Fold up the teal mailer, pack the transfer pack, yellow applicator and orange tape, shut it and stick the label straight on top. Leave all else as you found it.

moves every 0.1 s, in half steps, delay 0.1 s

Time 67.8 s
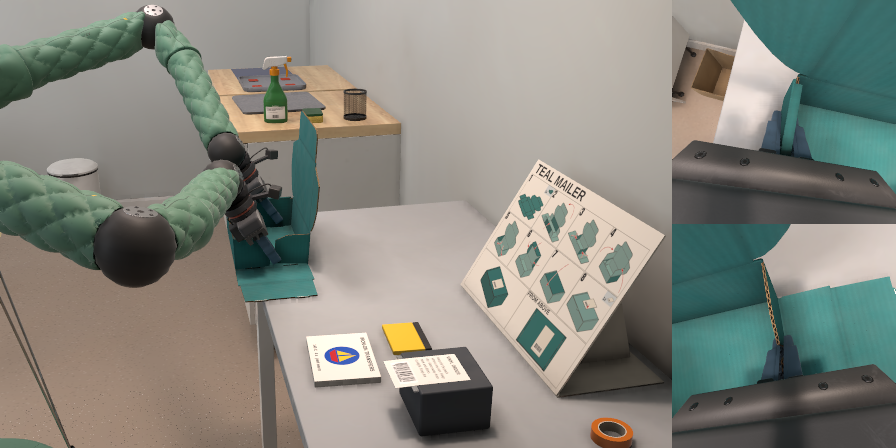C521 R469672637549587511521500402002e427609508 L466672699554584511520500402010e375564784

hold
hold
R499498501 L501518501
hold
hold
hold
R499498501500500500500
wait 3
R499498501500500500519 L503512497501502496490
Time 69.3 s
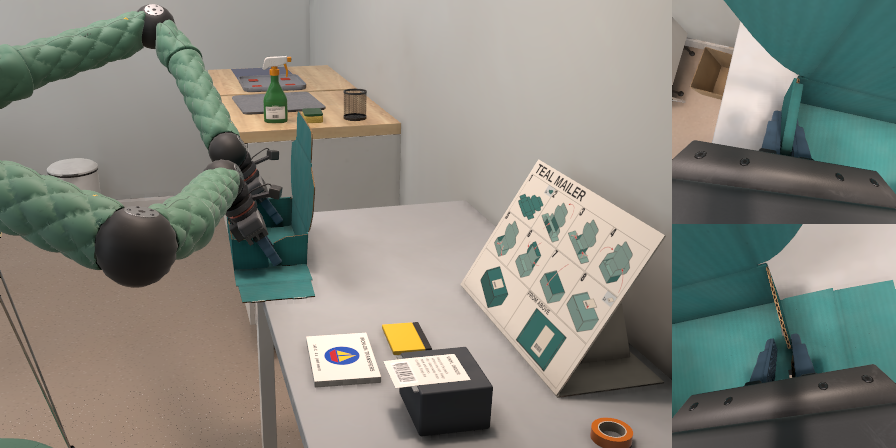C521 R469672638548587511521500402021e427609508 L466672699553584510519500402009e375563784

R460430484519504509500
R454418465527506515500
R453424445533508517500
R464448419537508522500
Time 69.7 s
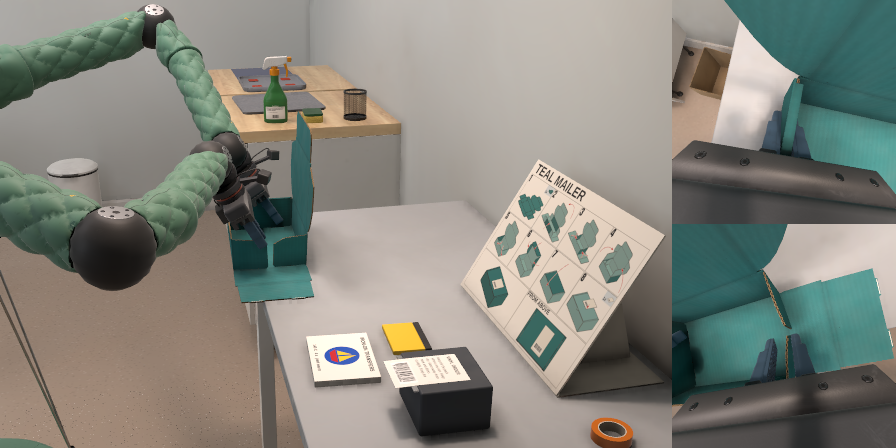C521 R461658632542588523517517403021e422606498 L466672699553584510519500402009e375563784

R473478400542508523500
R481504389545510526500
R482522385546510527500e363498380
R487536386546510527500e367490396
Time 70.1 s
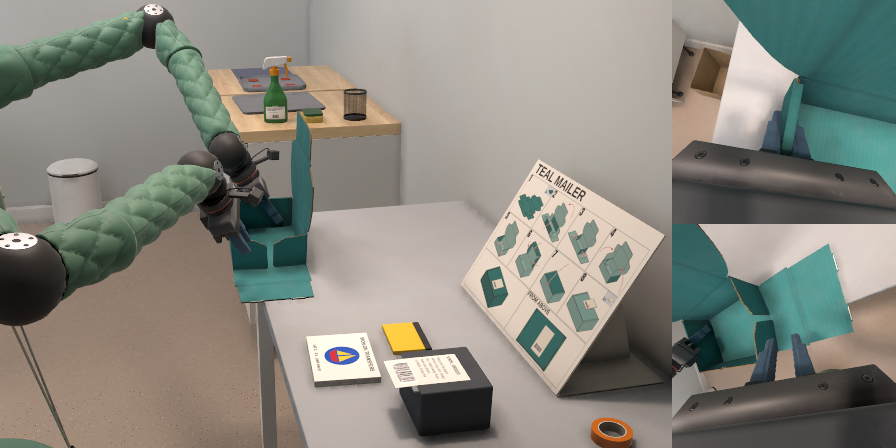C521 R455655611529583547505548412021e399605471 L466672699553584510518500402009e375563784

R490544394543510524500
R499562414537508522500 L500508500
R509578435533508517500
R512574464522506512500 L500508500
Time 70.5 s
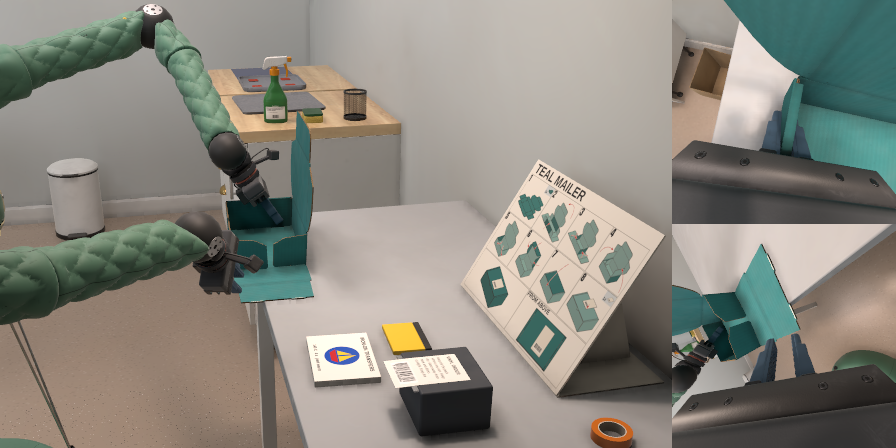C521 R454667590520570569490572431021e373603453 L466672699553584510518500402009e375563784

R510554487513504507500
R506528500
R500508503501500501500
R499498501
